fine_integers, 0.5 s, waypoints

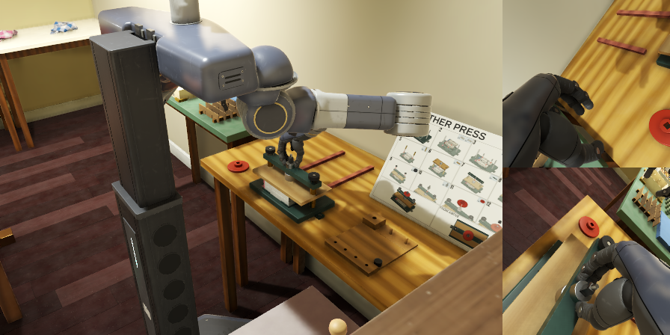R 359 42 127, 0 0 -100, -14 99 0, 20, tips 10 29 123, 24 65 125, 7 65 125, -10 42 56, -22 42 51. L 370 373 203, 0 -1 -100, -91 42 0, 44, tips 15 -17 124, 24 -76 125, 6 -77 125, -10 -41 66, -21 -39 59. Base. Camera -395 -868 807, 48 72 -51, 82 -57 -3
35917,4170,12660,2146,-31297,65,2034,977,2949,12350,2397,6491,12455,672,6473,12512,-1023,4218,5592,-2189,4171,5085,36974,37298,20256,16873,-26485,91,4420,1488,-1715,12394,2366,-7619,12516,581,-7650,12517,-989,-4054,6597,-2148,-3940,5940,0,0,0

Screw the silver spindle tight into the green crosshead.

35996,4165,12678,1976,-31311,75,2490,952,2660,12371,2460,6832,12497,657,6797,12537,-939,4225,5580,-2199,4087,5073,33571,35023,16055,16559,-26755,60,4403,1481,-1738,12391,2364,-7624,12514,579,-7656,12514,-991,-4073,6563,-2100,-3921,5937,-5,-7,-1
